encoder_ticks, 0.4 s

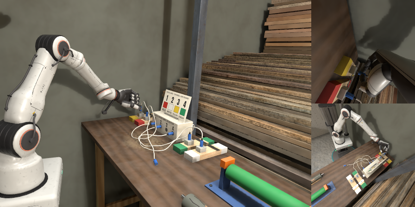R joints -51 26 103 -131 34 50, 647 488 79, 89 -23 -40, 24 97 -4, 0, tips 25 52 154, 27 79 157, 9 64 89, -14 61 80, -32 59 72. Torso joints 398. Base. Camera 266 -809 443, 33 91 -24, 94 -33 5
1466,2344,3219,553,2438,2616,0,25,52,154,27,79,157,9,64,89,-14,61,80,-32,59,72,398,0,0,2048

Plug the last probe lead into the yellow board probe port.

1466,2348,3222,544,2441,2625,0,28,67,148,29,64,149,9,64,89,-15,61,79,-31,59,72,398,0,0,2048
